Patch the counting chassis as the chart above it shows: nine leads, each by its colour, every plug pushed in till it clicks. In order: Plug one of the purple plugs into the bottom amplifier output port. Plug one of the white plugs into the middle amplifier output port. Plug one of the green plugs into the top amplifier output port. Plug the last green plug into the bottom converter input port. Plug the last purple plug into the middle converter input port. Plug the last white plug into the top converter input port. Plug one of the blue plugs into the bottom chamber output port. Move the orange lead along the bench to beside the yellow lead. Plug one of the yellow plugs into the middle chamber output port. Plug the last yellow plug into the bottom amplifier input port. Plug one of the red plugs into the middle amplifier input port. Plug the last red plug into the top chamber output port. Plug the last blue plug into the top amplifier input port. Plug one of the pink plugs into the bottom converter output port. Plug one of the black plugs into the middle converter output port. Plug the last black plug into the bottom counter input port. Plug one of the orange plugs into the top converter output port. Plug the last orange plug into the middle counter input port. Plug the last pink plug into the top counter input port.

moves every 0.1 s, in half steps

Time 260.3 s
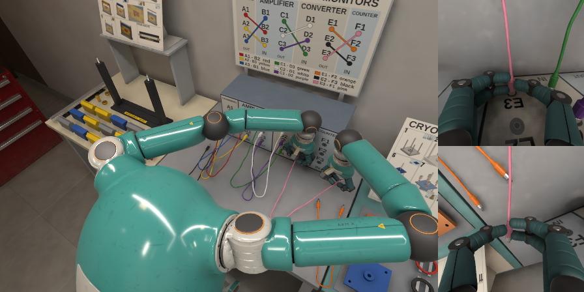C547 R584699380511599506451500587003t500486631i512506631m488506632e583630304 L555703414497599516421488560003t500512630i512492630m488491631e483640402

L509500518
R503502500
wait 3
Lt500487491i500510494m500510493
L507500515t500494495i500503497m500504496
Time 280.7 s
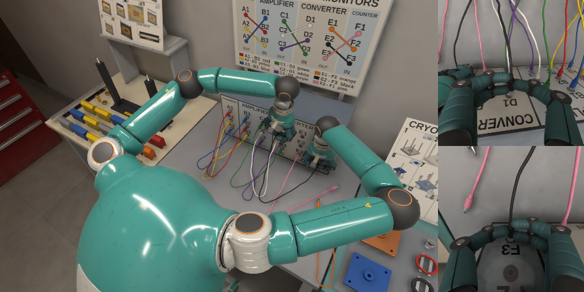C547 R573702401507599510415501552004t500488629i512509630m488510631e583638323 L535670415497599517421488560004t500512630i512491631m488490631e465616426

R500498500t500494501i500508501m500507500
R497498497
R495488491t500496500m500504500 L500500500
R496478485t500498500e500482490 L504500499
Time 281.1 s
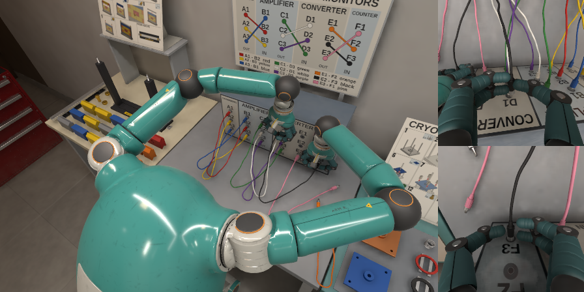C547 R573700401507599510415501552017t500483630i512516631m488516631e583638322 L535670416497599517421488560004t500512630i512491631m488490631e465616426

R506472475500502500500t500499500 L516500495
R520472464 L531502488
R536484448501504502500 L547510482
R546492442501506502500 L559514478
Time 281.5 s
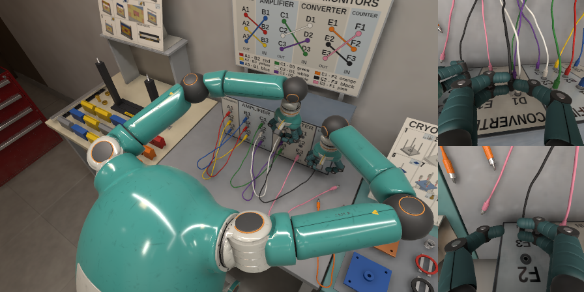C547 R577695393508599511416501554019t500481630i512517631m488517630e584633313 L541671413497599516421488560004t500512630i512491631m488490631e470617419

R544500447 L555532479t500489493i500509495m500510494
R536504458500504500500 L543550483t500488492i500510494m500511493
R524506476 L527566492t500488493m500511494
R514504486 L516572495t500490493i500508495m500510494
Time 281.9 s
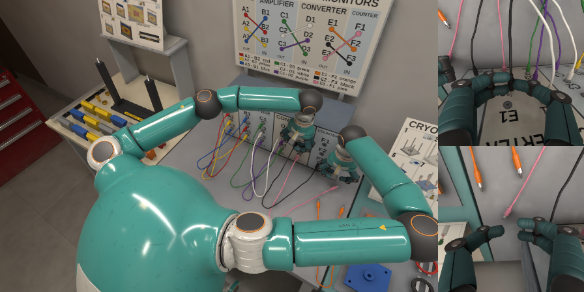C547 R585696384507599511418500557019t500481630i512517631m488517630e583631303 L550681410496599516421487560004t500512630i512491631m488490631e479625409

R507502492 L509560498
R502502496 L506540498
R502500499 L504518499
L500506500
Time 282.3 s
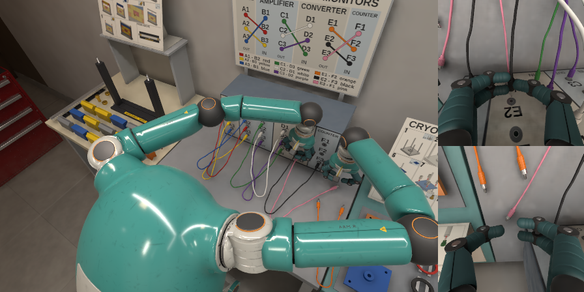C547 R585696382508599511418500557019t500481630i512517631m488517630e583631302 L552691409497599517421487560004t500512630i512491631m488490631e480631408

R500500500
hold
hold
L501498502499498498500
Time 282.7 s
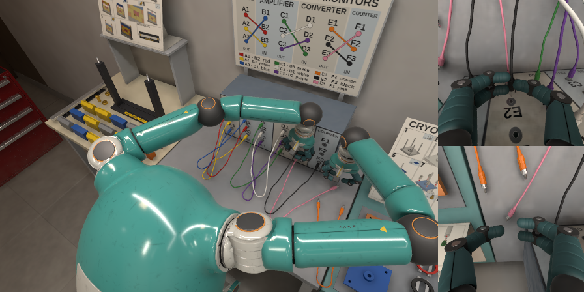C547 R586696382508599511418500557019t500481630i512517631m488517630e583631302 L552691409497599517421488560004t500512630i512491631m488490631e480631408

L504498505
L506498508
L508500509
L506498511
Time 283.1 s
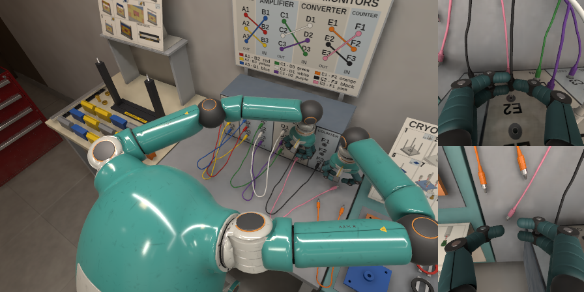C547 R586696382508599510418500557019t500481630i512517631m488517630e583631302 L553690411497599516420488559004t500512630i512491631m488490631e480631407

L506500511
L509500511
L509500511
L510498515t500488493i500510495m500511494
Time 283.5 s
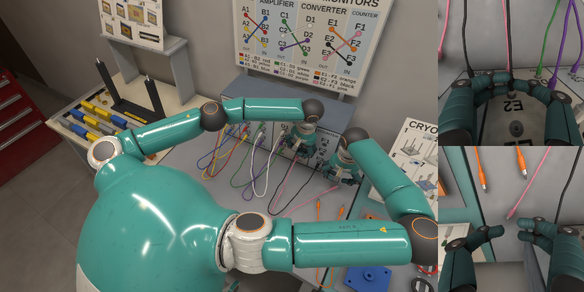C547 R585696382508599511418500557019t500481630i512517631m488517630e583631302 L554691413497599516421488560004t500512629i512491631m488490631e481632404

L512498518t500487492i500511494m500512493
L511498520t500486491i500512493m500513493
L508498519
L506500513t500485490m500513492
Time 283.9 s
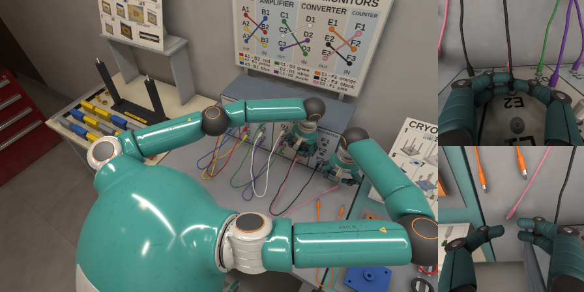C547 R585696382508599511418500557019t500481630i512517631m488517630e583631302 L555690414497599515421488560004t500512630i512491631m488491631e483633400

hold
hold
L504500512
L503500510t500490493i500508495m500508495
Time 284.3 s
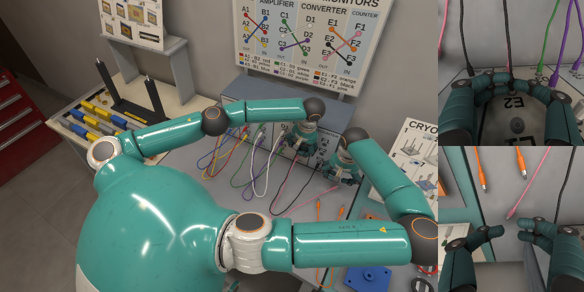C547 R585696382508599511418500557019t500481630i512517631m488517630e583631302 L555690414497599516421488560004t500512630i512491631m488491631e483633400

L502500509t500498498i500500498m500500498
L499500506t500505500i500494499m500494499
L497498503t500506500i500493499m500493499
L496494498t500504500i500495500
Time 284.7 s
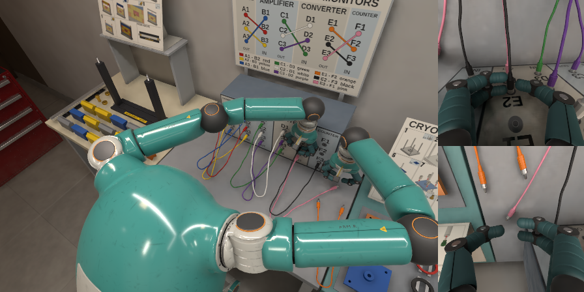C547 R586696382508599510418500557019t500481630i512517631m488517630e583631302 L555690414498599516420488559013t500516630i512486630m488486630e482633403

R499498498 L493484488498498501500t500504500i500495501m500495501
R496496495 L488474479499496498500t500502500i500498501m500498501
R490490485501500502500 L481472467498490494500t500501500m500499500e480464542
R483482475 L471476454497482493500
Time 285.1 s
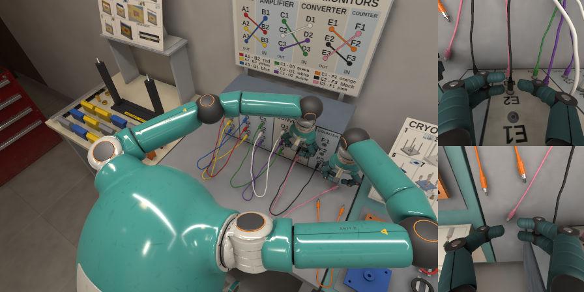C547 R584695380507599511418499557019t500481630i512517631m488517630e583630301 L552685409499599515417491555018t500518630i512483631m488483631e479628408

R475474466501500502500 L464486439495474491500
R472470458501500504500 L462498430494468489500
R471472457 L461508432494468489500
R473472460500498503500 L463508438494470489500
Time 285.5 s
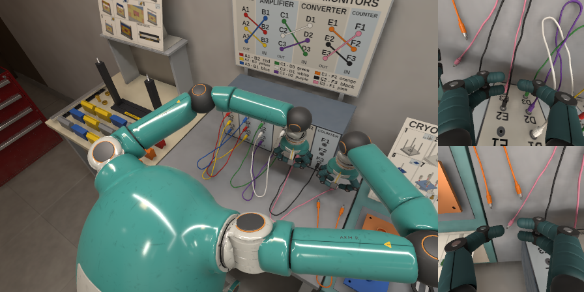C547 R578689371505599512418498557019t500481630i512517631m488517630e581626292 L544685394505599513406500535018t500518629i512483631m488483630e474624417

R479478471500498503500 L471506451495478491500e488488514
R488486482 L482506468496484495500
R495494491 L493504485
hold
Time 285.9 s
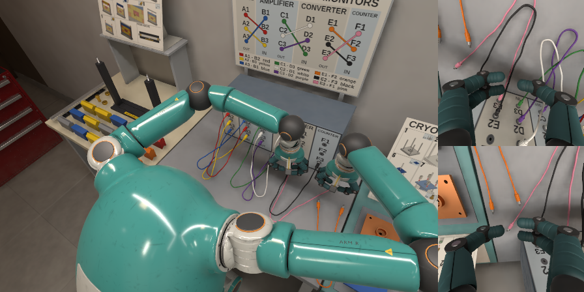C547 R575686368504599512417497556019t500481630i512517631m488517630e579623287 L541686388507599511403504526018t500518629i512483631m488483630e472622418

hold
B500499500
B500495500
B500488500
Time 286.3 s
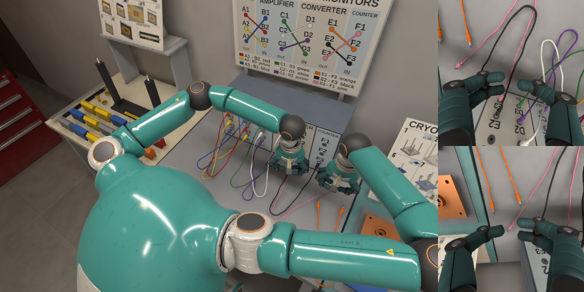C547 R576686367504599512417497556019t500481630i512517631m488517630e580623287 L542686388507599511403504526018t500518629i512483631m488483630e473622418

B500480500
B500473499
B500471499
B500472500
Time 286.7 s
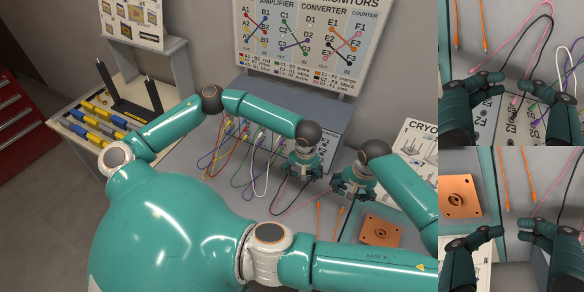C547 R586686360504599512417497556019t500481630i512517631m488517630e588623281 L552686381507599511404504526018t500518629i512483631m488483630e482622412

B500476500
B500482500
B500491500
hold
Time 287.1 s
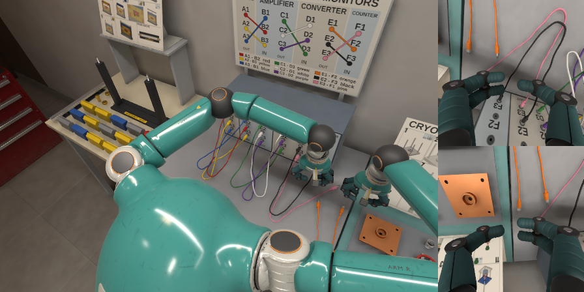C547 R592686357504599512417496556019t500481630i512517631m488517630e595623276 L557686377507599511404503526018t500518629i512483631m488483630e489622408

hold
hold
hold
L500500497
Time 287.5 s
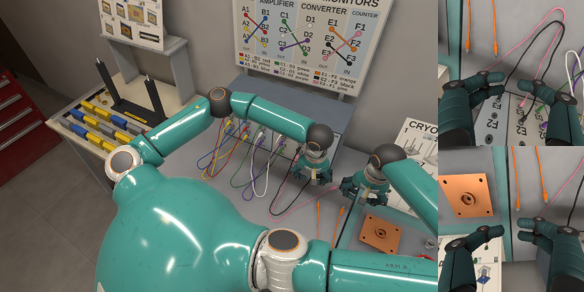C547 R591686357504599512417497556019t500481630i512517631m488517630e595623276 L557686377507599511404504526018t500518629i512483631m488483630e488622408

hold
hold
hold
R502500499 L502502499
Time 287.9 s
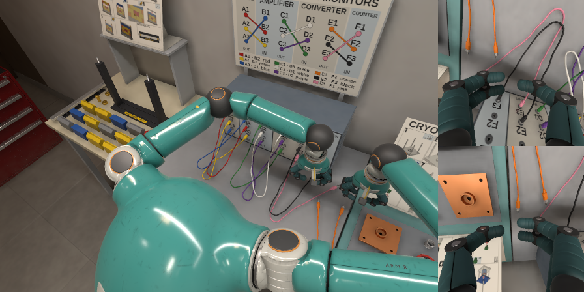C547 R591686357504599512417497556019t500481630i512517631m488517630e595623276 L556686377507599511404504526018t500518629i512483631m488483630e488622408

R506500495 L508508494
R514500489 L514518486
R528500480 L525534477
R537500473 L535546470
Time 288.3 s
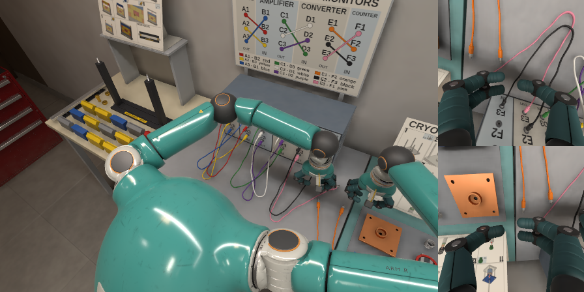C547 R594686355504599512417497556019t500481630i512517631m488517630e594622274 L560690374507599511403504526018t500518629i512483631m488483630e491625404

R537500473 L533554468
R530498476 L528554475
R519498485 L520544484
R508500494 L511532491
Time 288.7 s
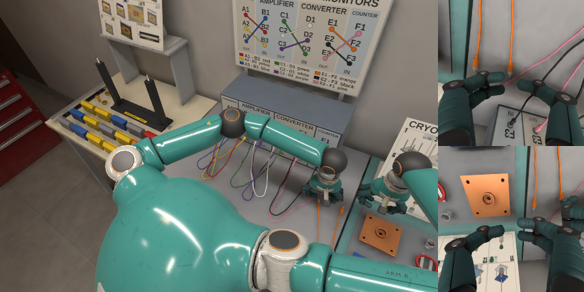C547 R601686350504599512417497556019t500481630i512517631m488517630e591620269 L566701369506599511403503526018t500518629i512483631m488483630e496633396

R503500497 L503516497
hold
R500500500
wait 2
L502506499
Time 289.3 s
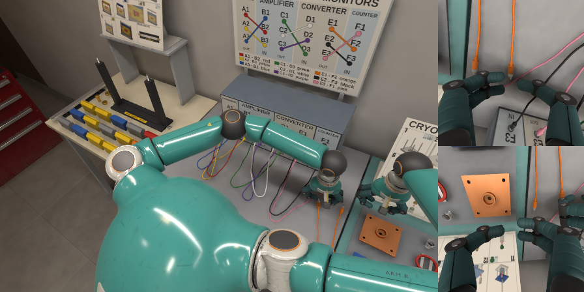C547 R601686349504599512417497556019t500481630i512517631m488517630e591620269 L566703368507599511404504526018t500518629i512483631m488483630e497634396

L502514499
L502524499
L502530496498502501500
L502534496e505514491
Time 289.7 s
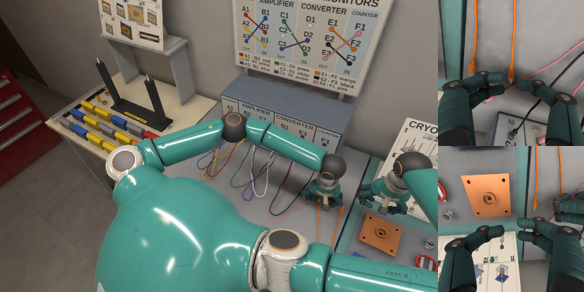C547 R601686349504599512417497556019t500481630i512517631m488517630e591620269 L567707368507599511404504526018t500518629i512483631m488483630e497637395

L502532499
L500522500
L500514500
L500506500
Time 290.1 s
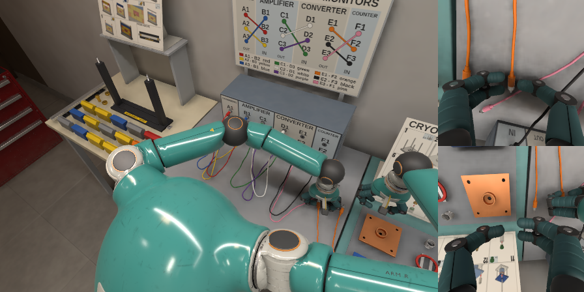C547 R601686349504599512417497556019t500481630i512517631m488517630e591620269 L567713368506599510404503527018t500518629i512483631m488483630e498640394

hold
hold
hold
L500502500
L500506500
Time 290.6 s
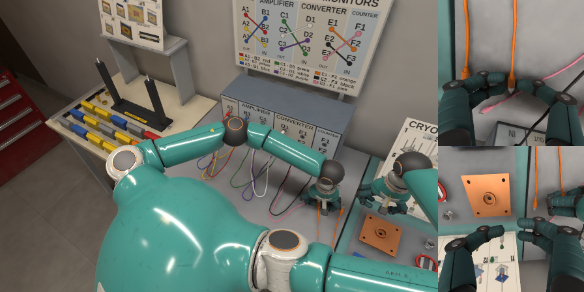C547 R601686349504599512417497556019t500481630i512517631m488517630e591620269 L567713368506599510404503527018t500518629i512483631m488483630e498640394

L500510500
L500512500
L500512500
L500510500503500500500
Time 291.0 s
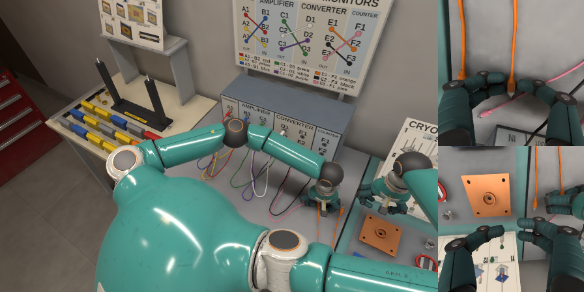C547 R601686349504599512417497556019t500481630i512517631m488517630e591620269 L567715368506599510404503527018t500518629i512483630m488483630e498641394

L500500500500500500500
hold
L501500502500500500500
L500500500
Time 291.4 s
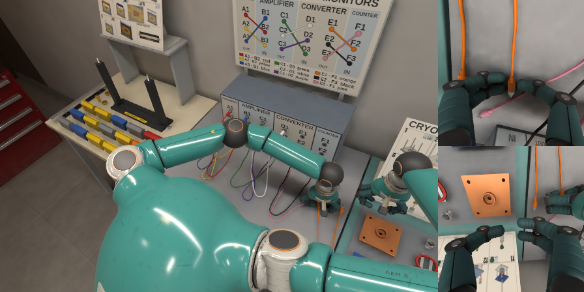C547 R601686349504599512417497556019t500481630i512517631m488517630e591620269 L567715368506599511404503527018t500518629i512483631m488483630e498641393

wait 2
Lt500497500i500502500m500502500
Lt500495500i500505500m500505500
Lt500495500
Lt500496500i500505500m500505500
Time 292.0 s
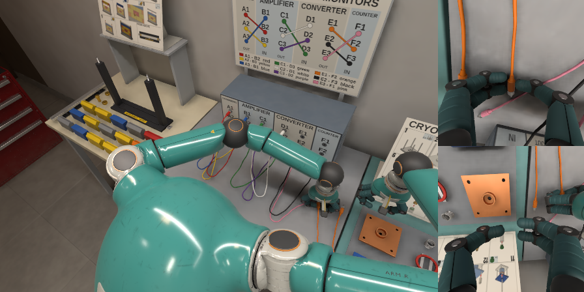C547 R601686349504599512417497556019t500481630i512517631m488517630e591620269 L567715368506599511404503527010t500514629i512487631m488487630e498641393

Lt500497500i500505500m500505500
Lt500497500i500505500m500505500
Lt500500499i500501499m500501499
Lt500494496i500505497m500505497
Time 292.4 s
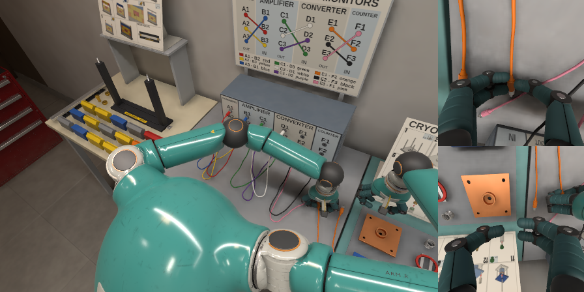C547 R601686349504599512417497556019t500481630i512517631m488517630e591620269 L567715368506599511404503527006t500513630i512490631m488490631e498641393

Lt500488492i500509494m500510494
Lt500486491i500512494m500512494
Li500511494
hold
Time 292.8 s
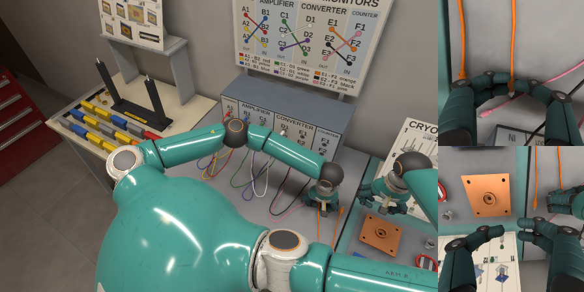C547 R601686349504599512417497556019t500481630i512517631m488517630e591620269 L567715368506599511404503527004t500512629i512492630m488490630e498641393

L500502500t500487491
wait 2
L501502502
hold
L500492500
L500478500
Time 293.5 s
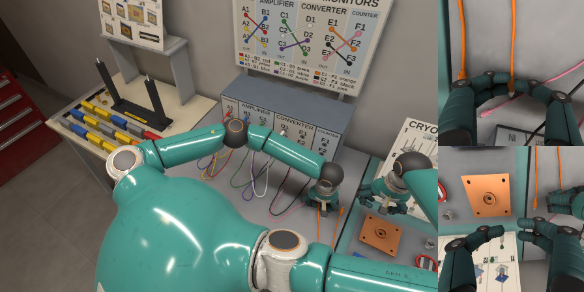C547 R601686349504599512417497556019t500481630i512517631m488517630e591620269 L567715368506599511404503527003t500512629i512492630m488490630e498641393

R498500501 L498454501
R497500503 L496436501
R483500511 L483436504501498502500
R464504522 L462448510503496503500
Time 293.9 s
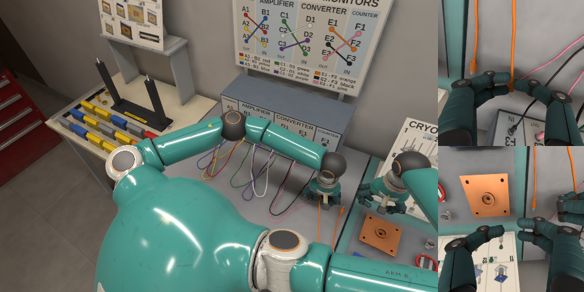C547 R601686350504599512417497556019t500481630i512517631m488517630e592620270 L566704368506599511404503527003t500512629i512492630m488490630e496634396

R445512534 L443468515501494504500e472462548
R436522541502498499500 L430488518501492504500
R446542535 L442502514501492504500
R465560520 L461504509
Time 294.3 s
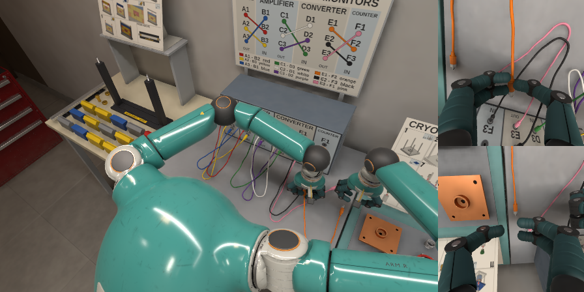C547 R589689358505599512417497555019t500481630i512517631m488517630e596625278 L553699371504599513402501522003t500512629i512492630m488490630e491629406

R483560508 L483502504500498503500
R494546502500500500500
R498526501 L500500500
R500510500
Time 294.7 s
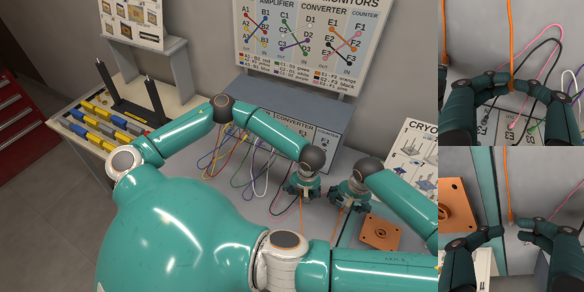C547 R585701359505599512417497555019t500481630i512517631m488517630e597629281 L550699372502599512402500521003t500512629i512492630m488490630e489629408

hold
hold
R500508500500498500500
R501520502
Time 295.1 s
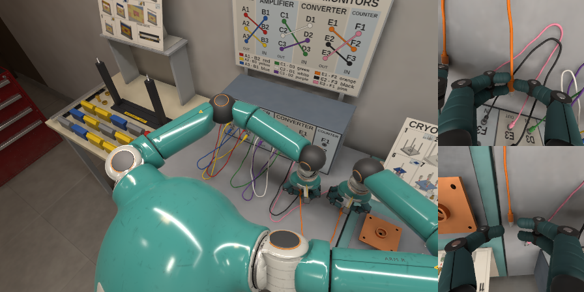C547 R585702360505599512416497555019t500481630i512517631m488517630e597629281 L550699372502599512402499521003t500512629i512492630m488490630e489629408

R501532502500498500500
R500542503500496500500
R500542503
R501536502
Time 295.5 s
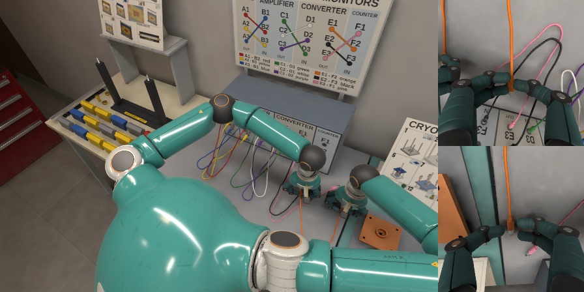C547 R586710360504599512415497553019t500481630i512517631m488517630e598633283 L550699372502599512402499521003t500512629i512492630m488490630e490629408

R500526500
R500516500
R500508500
hold
